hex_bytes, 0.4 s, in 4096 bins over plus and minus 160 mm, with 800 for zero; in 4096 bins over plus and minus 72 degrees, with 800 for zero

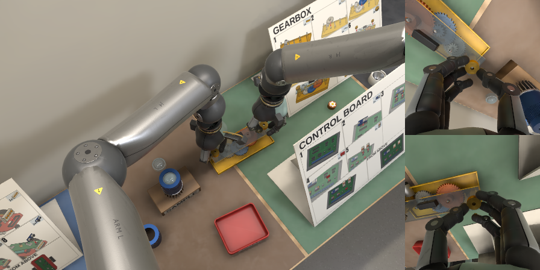R 138 892 483, -1 100 -1, 93 1 38, 17, tips 0 -15 144, 23 15 146, 0 19 147, -23 4 143. L -16 891 411, 1 100 -1, -40 0 -92, 16, tips 0 16 144, 23 -14 146, 0 -17 147, -23 -5 143. Base. Camera 961, -4 89 46, 100 5 0

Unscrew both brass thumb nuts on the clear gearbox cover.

80E7DC7CC8038099E5D1C8007B480B80084C7FF80084F80380085F80F8007C67D98027F89E3D4780085280E8007B48028007C38038007A4804800800800
